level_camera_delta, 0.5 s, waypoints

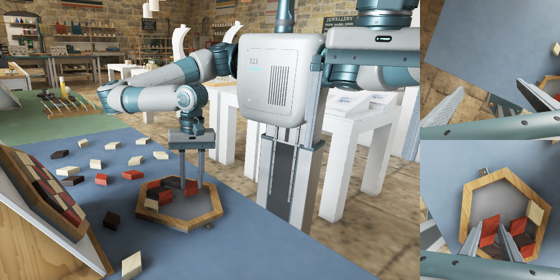R -47 397 739, 0 100 0, -99 0 -13, 38. L 227 143 400, 0 100 0, -95 0 31, 128. Base. Camera 458, 1 33 94, 100 -2 0

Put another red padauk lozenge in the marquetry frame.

R501515500500500500497
